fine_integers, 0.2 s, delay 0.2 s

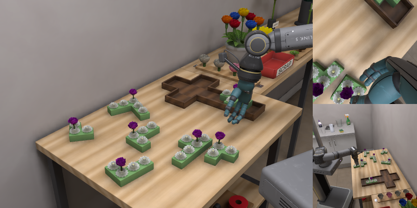R 400 106 110, -24 73 -64, 20 -61 -77, 31, tips 13 18 105, 18 61 105, 3 61 105. Base. Camera -292 668 647, 78 -38 -49, -44 -90 -1
40044,10622,11002,-22416,-3619,1738,3077,1273,1768,10466,1793,6099,10503,314,6111,10509,0,0,0

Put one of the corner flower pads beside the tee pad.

38911,14124,7360,-22419,-3621,1742,3079,1291,1775,10468,1788,6158,10499,320,6033,10503,0,0,0
